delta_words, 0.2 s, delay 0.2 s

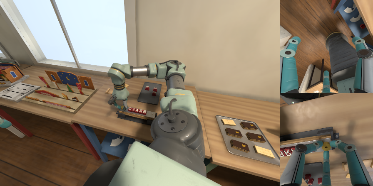R -106 479 447, 0 100 0, -57 0 82, 24, tips 0 -20 147, 17 9 147, -18 10 147. L -392 235 85, 0 100 0, 46 0 89, 142, tips 0 82 147, 71 -41 147, -71 -41 147. Base. Head -62 39. Camera 553, 0 64 77, 100 0 0

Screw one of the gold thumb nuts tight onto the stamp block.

R right 1 cw 49 close 18t500510495i487493493m513491493 B500500500
